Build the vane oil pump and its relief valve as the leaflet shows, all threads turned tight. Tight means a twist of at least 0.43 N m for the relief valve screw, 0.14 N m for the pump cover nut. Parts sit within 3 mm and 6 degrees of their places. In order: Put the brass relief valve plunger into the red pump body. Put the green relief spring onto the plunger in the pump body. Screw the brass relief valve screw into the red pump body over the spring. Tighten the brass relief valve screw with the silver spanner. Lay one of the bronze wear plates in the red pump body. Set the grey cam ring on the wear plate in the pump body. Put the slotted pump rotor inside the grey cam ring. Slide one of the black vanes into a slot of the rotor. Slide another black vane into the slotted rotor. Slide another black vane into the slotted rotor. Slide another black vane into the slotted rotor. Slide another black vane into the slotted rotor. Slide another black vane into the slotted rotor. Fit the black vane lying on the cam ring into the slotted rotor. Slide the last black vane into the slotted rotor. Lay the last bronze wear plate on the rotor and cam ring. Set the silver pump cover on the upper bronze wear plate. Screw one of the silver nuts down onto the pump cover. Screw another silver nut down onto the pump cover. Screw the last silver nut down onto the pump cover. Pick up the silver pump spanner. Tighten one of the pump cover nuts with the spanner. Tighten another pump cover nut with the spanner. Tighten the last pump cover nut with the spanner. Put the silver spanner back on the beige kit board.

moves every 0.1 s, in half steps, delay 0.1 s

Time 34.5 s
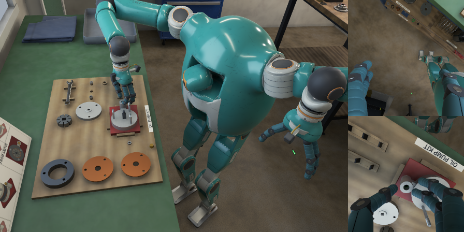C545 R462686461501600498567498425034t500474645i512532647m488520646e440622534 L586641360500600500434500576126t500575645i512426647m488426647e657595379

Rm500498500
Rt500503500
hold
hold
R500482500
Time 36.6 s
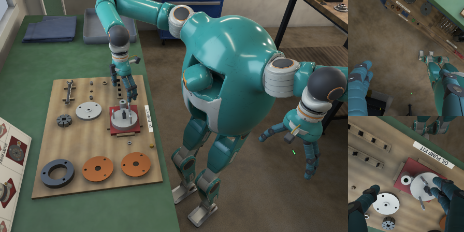C545 R462676461501600498567498425118t500430646i512567647m488566648e440617534 L586641360500600500434500576126t500575645i512426647m488426647e657595379

Rt500497499i500505499m500506499
R502500496500498500500t500503499i500498499m500498499
R510500482500488500500t500511499i500489499m500490499
R520500468500476500500t500513500i500489500
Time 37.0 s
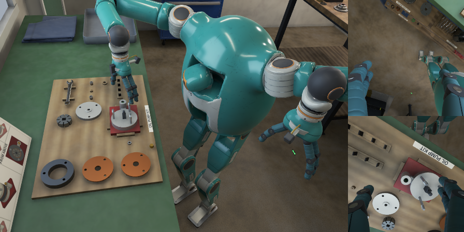C545 R462676461501600497568498426125t500428646i512570647m488570647e440617532 L586641360500600500434500576126t500575645i512426647m488426647e657595379

R526500460500470500500t500511500i500489500m500489500
R526500458500470500500t500507500i500488500m500489500
R524498458500470500500t500506500i500488500m500488500
R526500458502470500500t500505500i500489500m500489500
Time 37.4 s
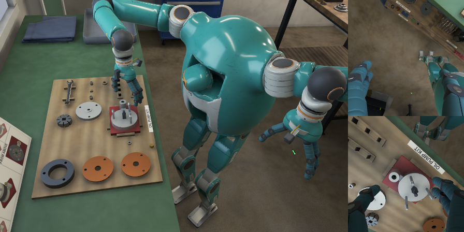C545 R468676452501600498582498442096t500441646i512554647m488556647e437620520 L586641360500600500434500575126t500575645i512426647m488426647e657595379

R526500458500470502500t500506500i500488500m500489500
R526500458500470502500t500507500i500488500m500488500
R526500460500470500500t500508500i500488500m500488500
R526500460500470500500t500509500i500488500m500488500
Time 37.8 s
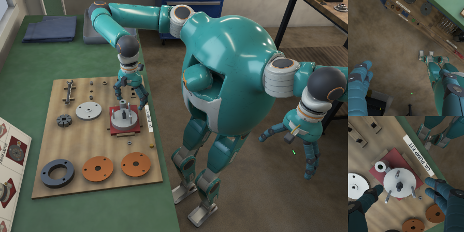C545 R473676443501600499593499462076t500449646i512541647m488542647e437623507 L586641360500600500434500576126t500575645i512426647m488426647e657595379

R526500460500470500500t500509500i500488500m500488500
R526500458500470500500t500509500i500488500m500488500
R526500458500470500500t500509500i500488500m500488500
R526500458500470502500t500512500i500493500m500489500
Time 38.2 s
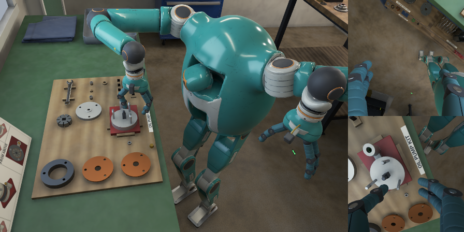C545 R479676434501600499599499484052t500459646i512528647m488529647e438624496 L586641360500600500434500576126t500575645i512426647m488426647e657595379

R526498458500470502500t500512500i500494500m500494500
R524500458500470500500t500512500i500496500m500495500
R524500460500470500500t500512500
R526500460500470500500t500503499i500496499m500496499
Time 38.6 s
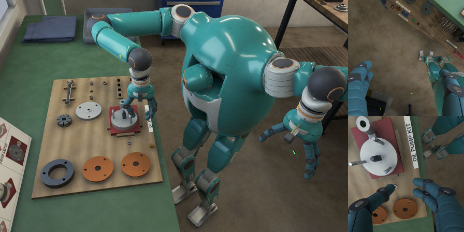C545 R484676425500600500600500506030t500472646i512520647m488520647e442625484 L586641360500600500434500576126t500575645i512426647m488426647e657595379

R526504460498472500500t500504500i500499500m500499500
R524508462498474500500t500503499i500498499m500498499
R520520466500476502500t500508498i500496499m500496499e514504464
R518530470500478502500t500501500i500499500m500500499
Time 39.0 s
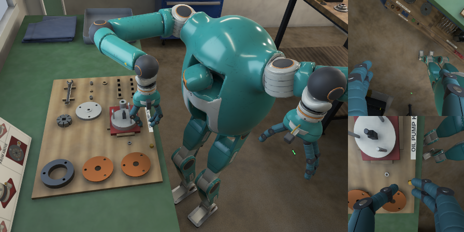C545 R490677417500600500596500527023t500478645i512518646m488518646e445626475 L586641360500600500434500576126t500575645i512426647m488426647e657595379

R516538476500480500500t500501500i500501500m500502500
R514538478498484500500t500499501i500503501m500503501
R508548488498490500500
R504550494
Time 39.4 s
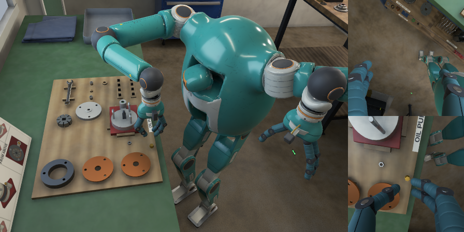C545 R493686412499600499592501540021t500480645i512518646m488519646e448631471 L586641360500600500434500576126t500575645i512426647m488426647e657595379

R500532498500500500500
hold
R500500500
hold
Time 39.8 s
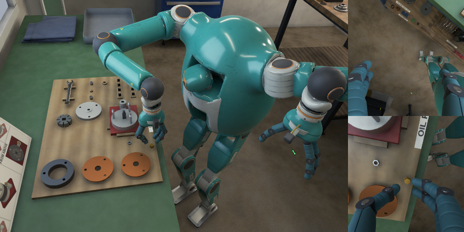C545 R493691412499600500592501540022t500480645i512519647m488519647e448633471 L586641360500600500434500575126t500575645i512426647m488426647e657595379

R500504500500498500500
R500520500500488500500
R502536500498480500500
R502540500498484500500
R500532500
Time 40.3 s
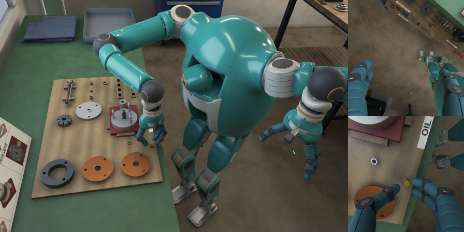C545 R493697412499600499587501549022t500480645i512519647m488519647e448636471 L586641360500600500434500576126t500575645i512426647m488426647e657595379

R500518498
hold
hold
hold
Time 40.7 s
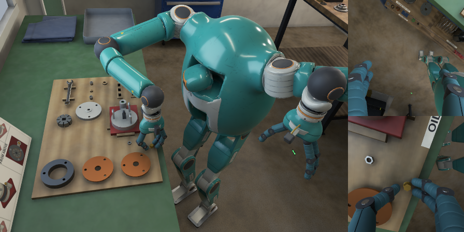C545 R493700411499600499587501550022t500480645i512519647m488519647e449638471 L586641360500600500434500576126t500575645i512426647m488426647e657595379

Rt500505500i500495500m500495500
hold
Rt500505500i500495500m500495500
Rt500505500i500494500m500495500
Rt500505500i500495500m500495500
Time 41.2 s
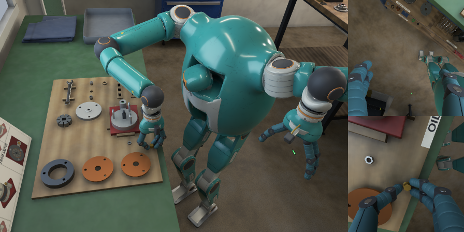C545 R493700411499600499587501550011t500486645i512514647m488514647e449638471 L586641360500600500434500575126t500575645i512426647m488426647e657595379

Rt500505500i500494500m500495500
Rt500500499i500499500m500494500
Rt500499500m500494500
Ri500500499m500494500
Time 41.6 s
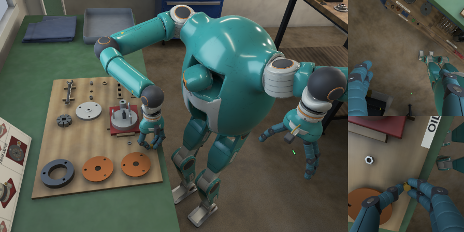C545 R493700411499600499587501550006t500487646i512512647m488508647e449637471 L586641360500600500434500575126t500575645i512426647m488426647e657595379

Rt500506498i500495498m500499499
Rt500510497i500492498m500498498
Ri500492498m500496497
Rm500495497
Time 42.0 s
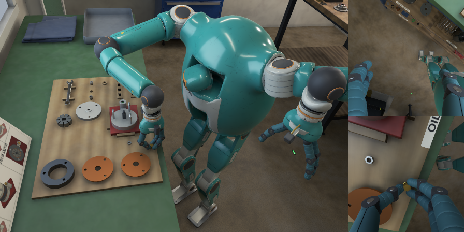C545 R493700411499600499587501550002t500489645i512510647m488507646e449637471 L586641360500600500434500576126t500575645i512426647m488426647e657595379

Rt500507497i500492497
R500496502
R500486502m500497499
R496470506500496500500
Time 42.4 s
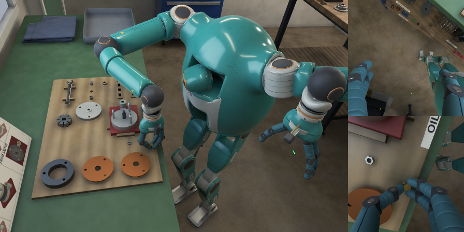C545 R493698412499600499587501550001t500489645i512510647m488506645e448637471 L586641360500600500434500576126t500575645i512426647m488426647e657595379

R488456516500490500500
R476442534500482500500
R464434554500472500500
R454430568502464500500
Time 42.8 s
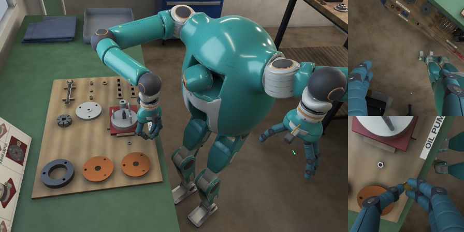C545 R488687418500600498580501560001t500489645i512510647m488506646e444630479 L586641360500600500434500576126t500575645i512426647m488426647e657595379

R450430574502462500500i500491496
R448448576502458500500t500508497i500490496m500496499
R442476586502454500500t500509496i500489495m500495498e478474606
R440496592502452500500t500510495e484482618
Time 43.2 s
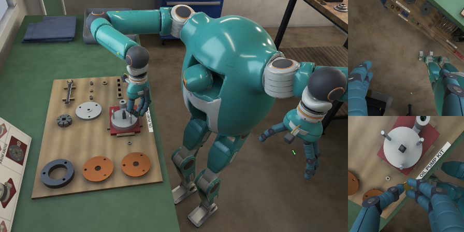C545 R477676435500600499557501582001t500489645i512510647m488506646e438622499 L586641360500600500434500575126t500575645i512426647m488426647e657595379

R436500594500450500500t500507497i500492496m500498499
R440502588502450500500i500494498m500497499
R444504584502450500500
R458512564502462500500
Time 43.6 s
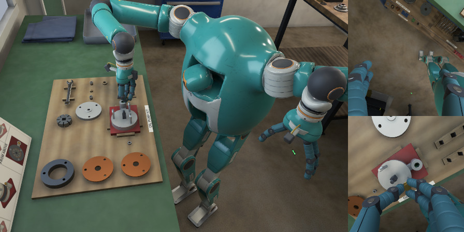C545 R464676455500600499524501597001t500489645i512510647m488506646e438619525 L586641360500600500434500575126t500575645i512426647m488426647e657595379

R476524534500482500500
R492534512
R498538502
R500530500
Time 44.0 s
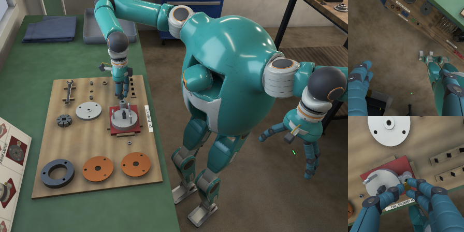C545 R461683459500600499516501599001t500489645i512510647m488506646e439621531 L586641360500600500434500575126t500575645i512426647m488426647e657595379

R500514498
hold
hold
hold
R502504500
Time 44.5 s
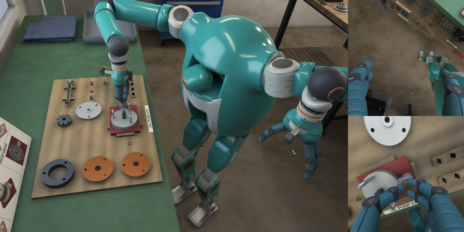C545 R461685459500600499516501599001t500489645i512510647m488506646e439622531 L586641360500600500434500576126t500575645i512426647m488426647e657595379

R502508500500498500500
R502510502
R500508500
hold
